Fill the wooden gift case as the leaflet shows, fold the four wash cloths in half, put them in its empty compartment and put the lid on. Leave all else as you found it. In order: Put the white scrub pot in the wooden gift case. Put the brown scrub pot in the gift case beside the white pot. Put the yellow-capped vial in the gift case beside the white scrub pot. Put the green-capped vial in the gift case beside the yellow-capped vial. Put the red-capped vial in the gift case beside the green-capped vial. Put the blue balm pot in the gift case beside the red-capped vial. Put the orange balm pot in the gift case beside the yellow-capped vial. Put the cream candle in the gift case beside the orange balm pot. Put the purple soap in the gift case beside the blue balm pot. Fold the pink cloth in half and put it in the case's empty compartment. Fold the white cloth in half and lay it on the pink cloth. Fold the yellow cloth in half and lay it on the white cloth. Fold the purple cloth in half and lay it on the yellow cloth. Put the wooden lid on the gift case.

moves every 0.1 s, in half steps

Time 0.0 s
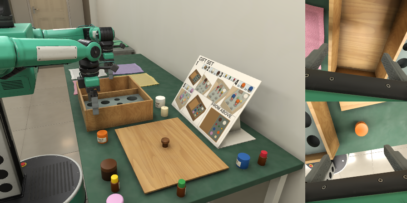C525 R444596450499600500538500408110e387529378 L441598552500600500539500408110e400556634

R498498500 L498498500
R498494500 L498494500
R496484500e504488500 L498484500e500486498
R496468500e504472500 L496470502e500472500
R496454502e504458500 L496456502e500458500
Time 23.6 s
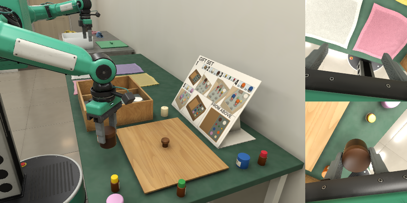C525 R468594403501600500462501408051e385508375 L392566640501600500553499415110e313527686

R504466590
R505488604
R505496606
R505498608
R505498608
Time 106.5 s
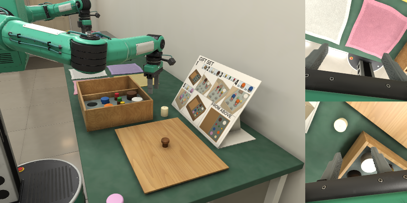C525 R504598501499600500461499408060e454537421 L394566628501600500554499416110e314527674

R582524521
R557538513
R533548507
R514548501
R504536498
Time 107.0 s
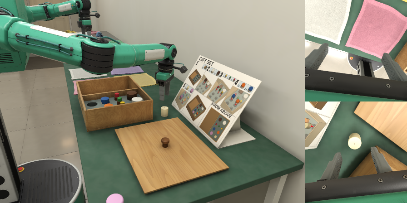C525 R516608504500600500461499408060e457542432 L394566628501600500554499416110e314527674

R498518498
hold
hold
hold
R500508498500500500497
R500520500500500500494
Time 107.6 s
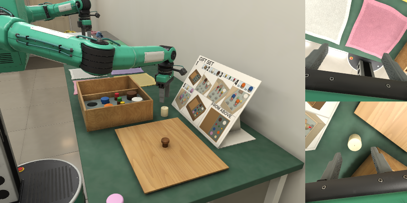C525 R516610504500600500461500408058e457543432 L394566628501600500554499416110e314527674

R500530500
R502536502
R500540500502500500500
R500542498
R500536498
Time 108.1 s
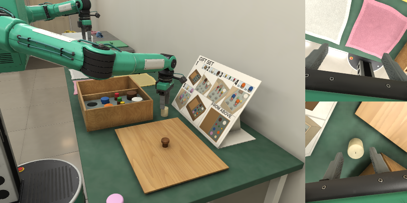C525 R516620504500600500461500408054e457547434 L394566628501600500554499416110e314527674

R498532498
R498522500
R498516500
hold
hold
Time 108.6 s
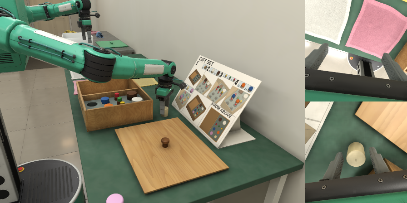C525 R516626504500600500461500408054e456550436 L394566628501600500554499416110e314527674

hold
hold
R498498498
hold
R498500496
hold
R498498498
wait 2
R498498498500500500460
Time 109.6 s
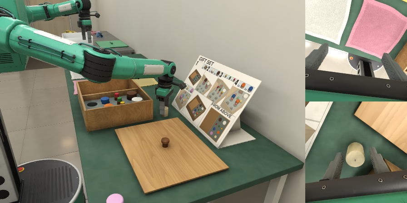C525 R516626504500600500461500408054e456550436 L394566628501600500554499416110e314527674

R498498498500500500460
R498498498500500500460
R498498498500500500465
hold
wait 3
R498478498
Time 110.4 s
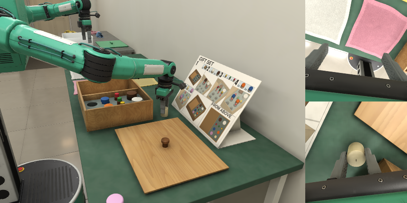C525 R516626504500600500461500408034e456550436 L394566628501600500554499416110e314527674

R500456498
R500430500
R498416500
R498400500
R494394499e505452490
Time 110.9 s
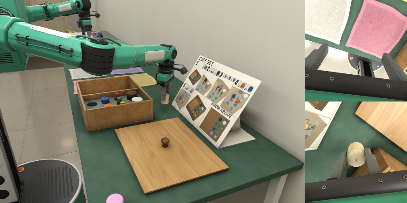C525 R516606504500600500461500408034e457542432 L394566628501600500554499416110e314527674

R471400492500500500500e500452474
R446414485
R422444477
R403474470
R393494467
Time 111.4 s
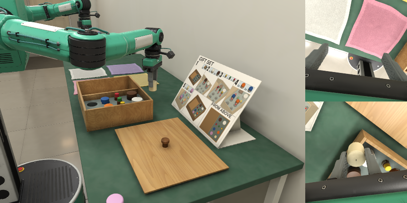C525 R498591499501600500461500408034e454534419 L394566628501600500554499416110e314527674

R391500467
R393500469
R391500469
R391500469
R389500470e467496449
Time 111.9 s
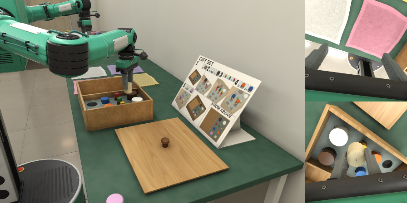C525 R471591491501600500461500408034e445534403 L394566628501600500554499416110e314527674

R391500469e468494451
R389500470e468496455
R391502469e468498457
R393506469500500502500
R409526474
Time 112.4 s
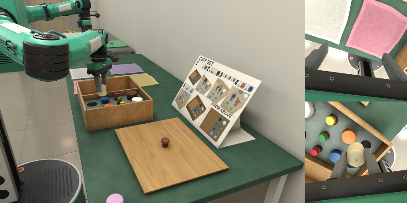C525 R443592483501600500461500408034e436533391 L394566628501600500554499416110e314527674

R430548480
R461564489
R484564495
R496552498
R498536498
